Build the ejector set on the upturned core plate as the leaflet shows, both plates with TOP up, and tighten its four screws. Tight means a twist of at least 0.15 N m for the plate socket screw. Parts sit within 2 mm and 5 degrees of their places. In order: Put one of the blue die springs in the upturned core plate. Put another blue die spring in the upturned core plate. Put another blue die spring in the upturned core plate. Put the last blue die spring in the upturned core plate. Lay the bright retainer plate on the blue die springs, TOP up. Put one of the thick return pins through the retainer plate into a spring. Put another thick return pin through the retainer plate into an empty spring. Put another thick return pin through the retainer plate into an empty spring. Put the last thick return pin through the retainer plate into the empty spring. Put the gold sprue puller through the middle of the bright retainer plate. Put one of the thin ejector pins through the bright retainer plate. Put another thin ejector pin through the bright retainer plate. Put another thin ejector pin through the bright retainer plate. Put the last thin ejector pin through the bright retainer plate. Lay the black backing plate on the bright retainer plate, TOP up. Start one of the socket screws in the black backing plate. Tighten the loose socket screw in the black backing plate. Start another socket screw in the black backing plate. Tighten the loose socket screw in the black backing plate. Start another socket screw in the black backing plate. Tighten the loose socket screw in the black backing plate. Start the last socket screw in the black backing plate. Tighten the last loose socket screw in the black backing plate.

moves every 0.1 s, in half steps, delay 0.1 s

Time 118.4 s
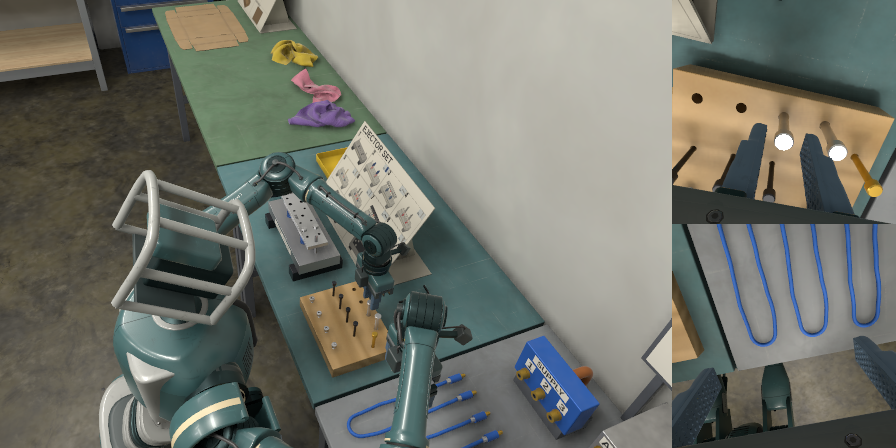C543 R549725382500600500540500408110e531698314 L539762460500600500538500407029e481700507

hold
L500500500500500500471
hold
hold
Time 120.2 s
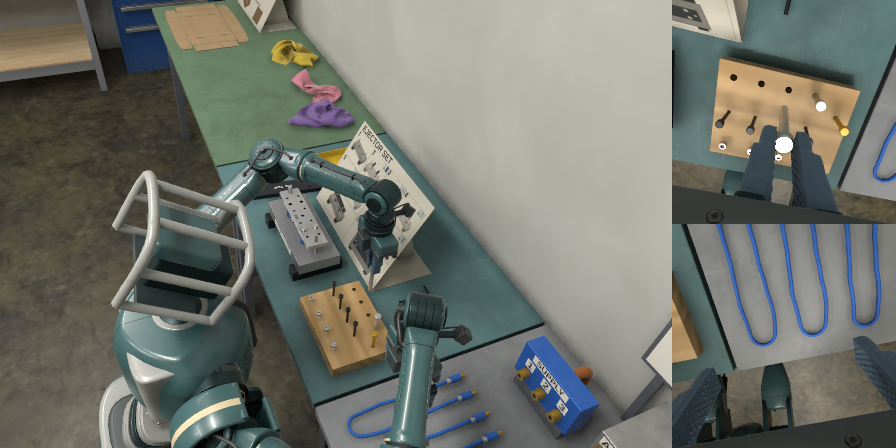C543 R549725382500600500540500408110e531698314 L538731463500600500538500407014e477687503

L455470584e444498553
L449492595e436510563
L448504596e435518561
L446510597e432522556
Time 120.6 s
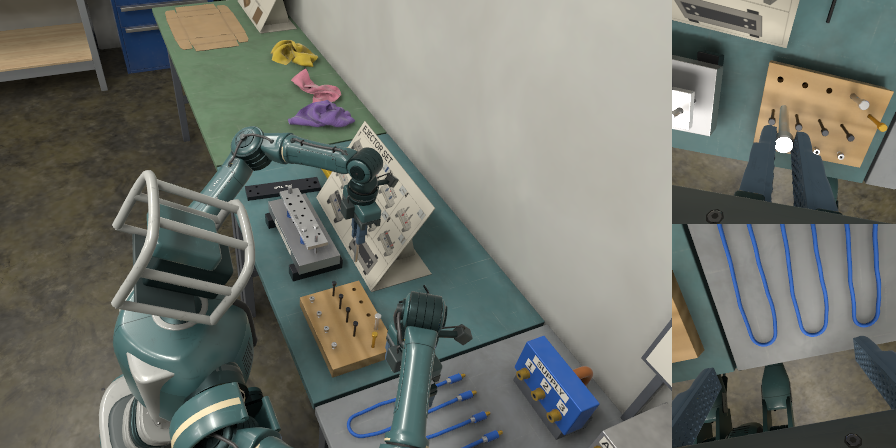C543 R549725382500600500540500408110e531698314 L528725481500600500538500407014e465686514

L447510599e431526552
L448508596e436526544
L446510597e432526539
L446510597e434528534
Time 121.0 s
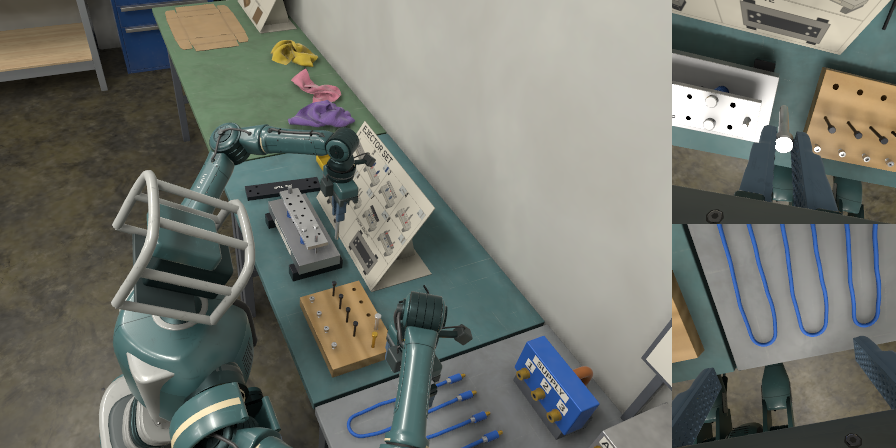C543 R549725382500600500540500408110e531698314 L516727502500600500538500407014e450692525

L449510598e439528528
L449510598e440528522
L448510596e443528518
L446508597e448528515
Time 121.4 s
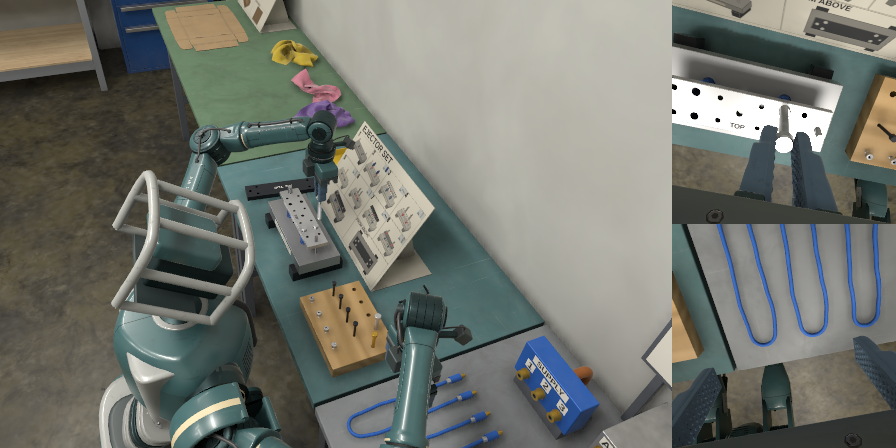C543 R549725382500600500540500408110e531698314 L504730523500600500538500407014e436698532

L448510596e455526512
L456508583e465522508
L466506562e476510504
L481504534e487504501
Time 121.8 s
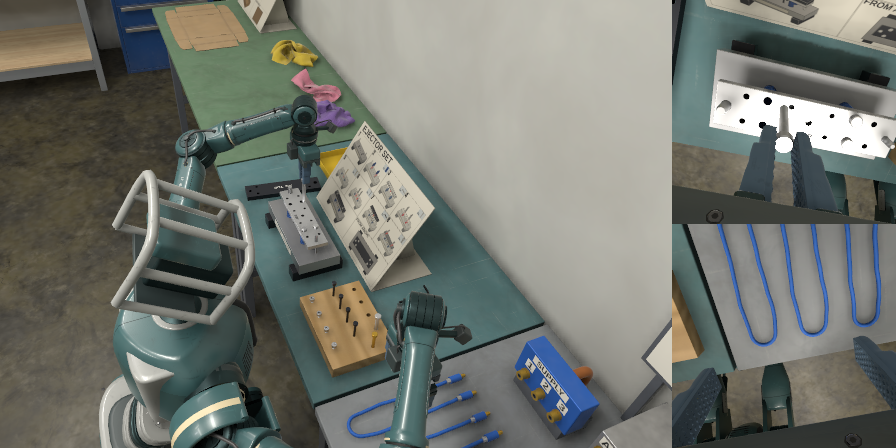C543 R549725382500600500540500408110e531698314 L494731542500600499538499407014e425704534

hold
hold
hold
hold
